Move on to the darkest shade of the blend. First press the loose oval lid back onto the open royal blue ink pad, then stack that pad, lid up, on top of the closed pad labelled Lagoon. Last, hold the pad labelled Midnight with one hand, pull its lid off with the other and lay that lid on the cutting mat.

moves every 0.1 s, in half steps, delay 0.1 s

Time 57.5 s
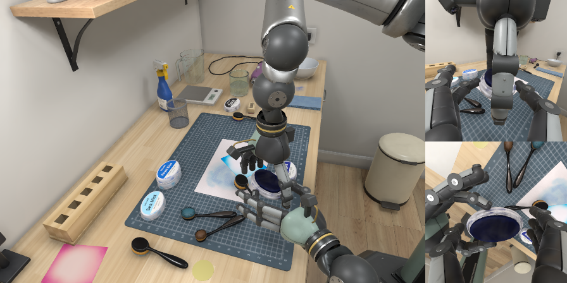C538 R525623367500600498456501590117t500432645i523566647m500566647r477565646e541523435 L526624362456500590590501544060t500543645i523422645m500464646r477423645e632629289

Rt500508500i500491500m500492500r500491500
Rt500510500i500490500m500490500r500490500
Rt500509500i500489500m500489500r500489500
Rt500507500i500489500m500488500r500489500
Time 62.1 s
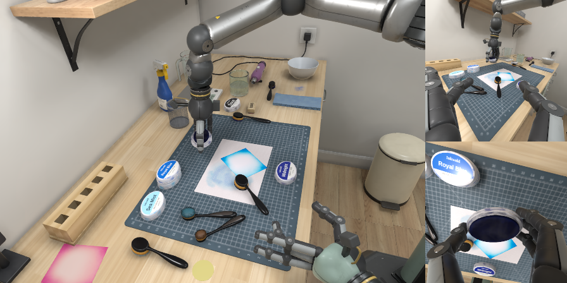C538 R480640441495600497507503600094t500440645i523543647m500552646r477540647e550544460 L537624342456500590590500544083t500552645i523399631m500451646r477398629e643631277

R457526573503518494500
R464528558503514497500
R476532541503510497500
R487536527501506499500
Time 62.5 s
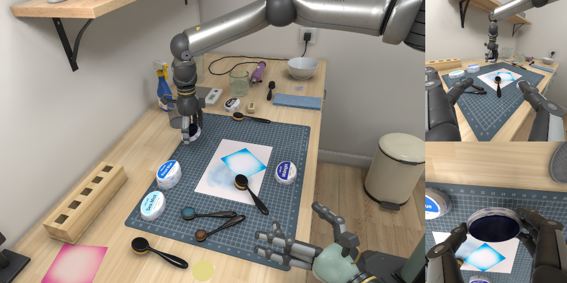C538 R471646455499600499519501598094t500440645i523543647m500552646r477540647e543548450 L537624342456500590590500544083t500552645i523399631m500451646r477398629e643631277

R496540513
R500542503
R503544500
R504532499t500507501i500496500m500495501r500498500
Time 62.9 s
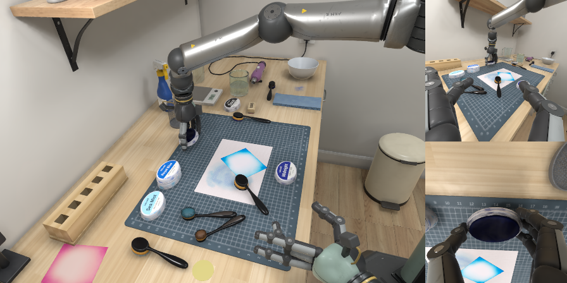C538 R469657459500600499521501598094t500440645i523543647m500552646r477540647e539558442 L537624342456500590590500544083t500552645i523399631m500451646r477398629e643631277

R504514499t500501500i500499500m500500501r500499500
Rt500499500i500501500m500501500r500501500
Ri500501500r500501500
Rt500499500i500501500m500501499r500501500
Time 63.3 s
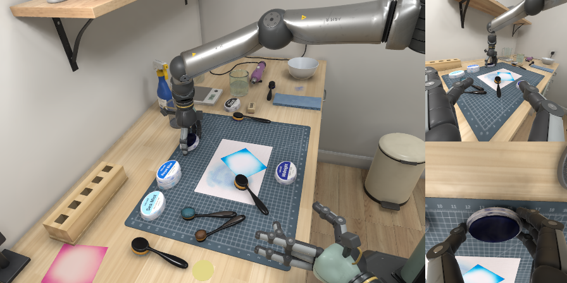C538 R469659458499600500522500598097t500439644i523544647m500553647r477541647e539559441 L537624341456500590590500544083t500552645i523399631m500451646r477398629e643631277

Ri500502500r500502500
Rt500496500i500507501m500505500r500507501
Rt500496500i500516500m500508500r500515500
Rt500495500i500521500m500510501r500523500
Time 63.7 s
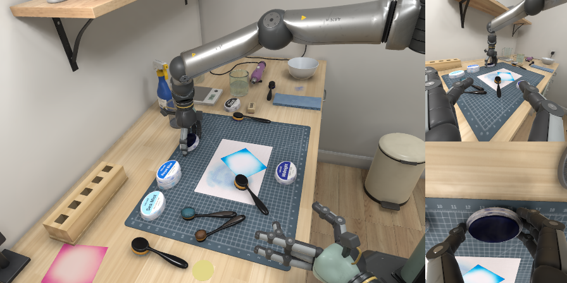C538 R469659458500600500522500598100t500437644i523544646m500554646r477542646e539559441 L537624342456500590590500544083t500552645i523399631m500451646r477398629e642631277

Rt500494500i500526498m500510500r500526498
Rt500497500i500521496m500506500r500526496
Rt500500501i500504499m500501500r500521496
Rt500503501i500495501r500508499
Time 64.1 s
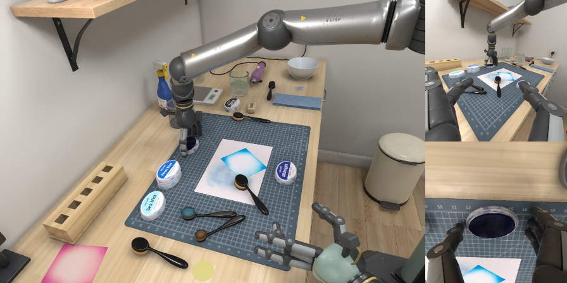C538 R469660458500600500522500598117t500431644i523570646m500566646r477567646e539559441 L537624342456500590590500544083t500552645i523399631m500451646r477398629e642631277

Ri500492502r500493502
Rt500502500r500488503
Rm500498500r500492502
Rt500499500m500499500
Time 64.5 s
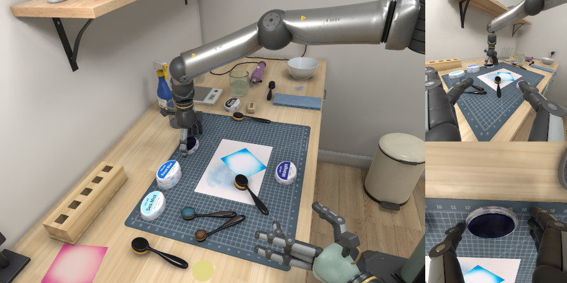C538 R469660458499600500521500598114t500434645i523565646m500566646r477569646e539559441 L537624342456500590590500544083t500552645i523399631m500451646r477398629e643631277

Rt500503501i500497501m500497501r500498501
Rt500507502i500495501m500495501r500495501
R504484499r500496501
R504454499t500501501i500499501m500499501r500499501
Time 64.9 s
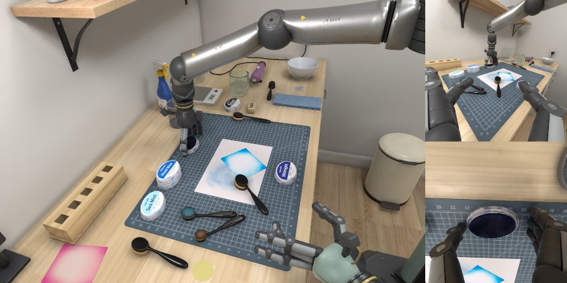C538 R469659458500600500521500598107t500438646i523562647m500562647r477563647e539558442 L537624342456500590590500544083t500552645i523399631m500451646r477398629e643631277

R503426500t500494499i500505500m500505500r500504500
R504408499t500492498i500507499m500506499r500505499
R506400497
R506394497
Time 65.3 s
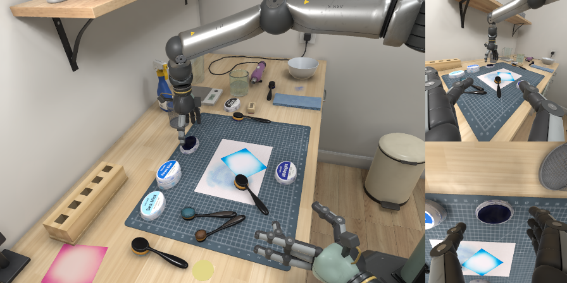C538 R469644459499600499521501598116t500433646i523567647m500566647r477567647e540550445 L537624342456500590590500544083t500552645i523399631m500451646r477398629e643631277

R504414499i500501500m500501500
R504458499
Rt500499500
hold
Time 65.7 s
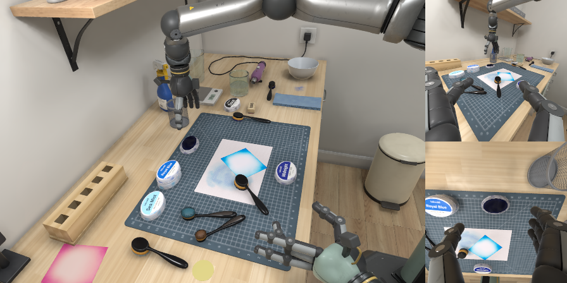C538 R469630458499600499521501598119t500431645i523568647m500568646r477568646e542542447 L537624342456500590590500544083t500552645i523399631m500451646r477398629e643631277

hold
hold
hold
hold
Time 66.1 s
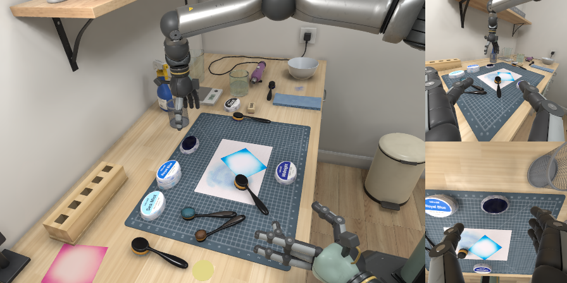C538 R469630459499600500521501598120t500430645i523568647m500568647r477568646e542542447 L537624342456500590590500544083t500552645i523399631m500451646r477398629e643631277

hold
hold
hold
hold
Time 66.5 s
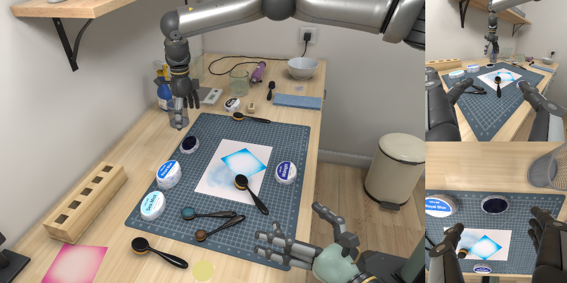C538 R469630459499600499522501598120t500430645i523568647m500568647r477568646e542542447 L537624342456500590590500544083t500552645i523399631m500451646r477398629e643631277

done
